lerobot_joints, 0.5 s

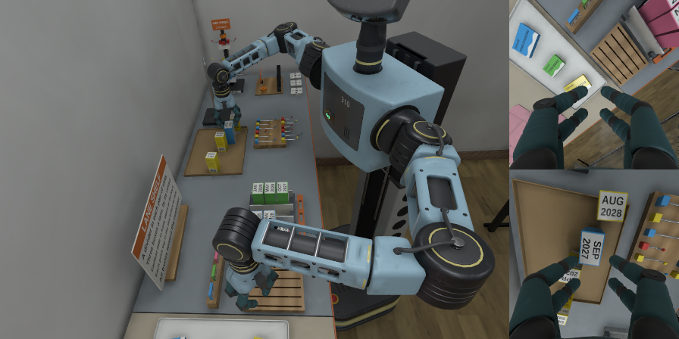R joints 111 99 -121 112 -97 81 25, 359 -461 923, 1 1 -100, -98 18 -1, 41, tips 19 -29 131, 19 29 131, -19 29 131, -19 -29 131. L joints 101 63 -99 100 -85 90 -119, 479 307 1017, 0 0 -100, -92 -40 0, 17, tips 19 16 131, 19 -16 131, -19 -17 131, -19 16 131. Torso joints 724. Base. Camera 490 596 1656, -14 -70 -70, -95 30 -12
{"right_j1.pos": 111.2, "right_j2.pos": 99.0, "right_j3.pos": -121.3, "right_j4.pos": 112.1, "right_j5.pos": -96.7, "right_j6.pos": 81.0, "right_j7.pos": 24.7, "right_grip.pos": 37, "right_thumb_x.pos": 18.6, "right_thumb_y.pos": -29.1, "right_thumb_z.pos": 130.6, "right_index_x.pos": 18.6, "right_index_y.pos": 28.5, "right_index_z.pos": 131.1, "right_middle_x.pos": -18.6, "right_middle_y.pos": 28.9, "right_middle_z.pos": 130.7, "right_ring_x.pos": -18.6, "right_ring_y.pos": -28.7, "right_ring_z.pos": 130.6, "left_j1.pos": 101.1, "left_j2.pos": 63.1, "left_j3.pos": -99.1, "left_j4.pos": 100.3, "left_j5.pos": -84.8, "left_j6.pos": 89.8, "left_j7.pos": -119.5, "left_grip.pos": 15, "left_thumb_x.pos": 18.5, "left_thumb_y.pos": 16.4, "left_thumb_z.pos": 131.0, "left_index_x.pos": 18.6, "left_index_y.pos": -16.4, "left_index_z.pos": 131.0, "left_middle_x.pos": -18.6, "left_middle_y.pos": -16.8, "left_middle_z.pos": 130.8, "left_ring_x.pos": -18.6, "left_ring_y.pos": 16.4, "left_ring_z.pos": 130.6, "t1.pos": 724.3, "forward.pos": 0.0, "left.pos": 0.0, "turn_left.pos": 0.0}

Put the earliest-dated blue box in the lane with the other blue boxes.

{"right_j1.pos": 111.3, "right_j2.pos": 99.4, "right_j3.pos": -121.2, "right_j4.pos": 107.5, "right_j5.pos": -96.4, "right_j6.pos": 81.4, "right_j7.pos": 28.8, "right_grip.pos": 37, "right_thumb_x.pos": 18.6, "right_thumb_y.pos": -28.9, "right_thumb_z.pos": 130.6, "right_index_x.pos": 18.6, "right_index_y.pos": 28.5, "right_index_z.pos": 131.2, "right_middle_x.pos": -18.6, "right_middle_y.pos": 28.3, "right_middle_z.pos": 130.7, "right_ring_x.pos": -18.6, "right_ring_y.pos": -28.2, "right_ring_z.pos": 130.6, "left_j1.pos": 101.1, "left_j2.pos": 63.0, "left_j3.pos": -99.1, "left_j4.pos": 100.4, "left_j5.pos": -84.9, "left_j6.pos": 89.9, "left_j7.pos": -119.4, "left_grip.pos": 15, "left_thumb_x.pos": 18.5, "left_thumb_y.pos": 16.1, "left_thumb_z.pos": 130.5, "left_index_x.pos": 18.6, "left_index_y.pos": -16.7, "left_index_z.pos": 131.1, "left_middle_x.pos": -18.6, "left_middle_y.pos": -16.1, "left_middle_z.pos": 130.7, "left_ring_x.pos": -18.6, "left_ring_y.pos": 15.8, "left_ring_z.pos": 130.5, "t1.pos": 724.3, "forward.pos": 0.1, "left.pos": 0.1, "turn_left.pos": 0.0}
